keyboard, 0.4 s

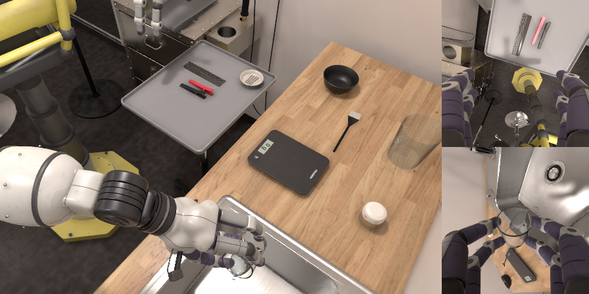R 57 825 320, 71 71 -1, -69 70 18, 68, tips 30 -48 234, 29 45 234, -29 38 234, -29 -41 234. L -178 665 1075, 0 100 0, -37 0 -93, 202, tips 29 117 235, 29 -117 234, -29 -117 234, -29 117 234. Camera 939, 1 80 61, 100 -1 0

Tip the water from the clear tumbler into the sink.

R> a1 f1 i14 e11 l8 x15
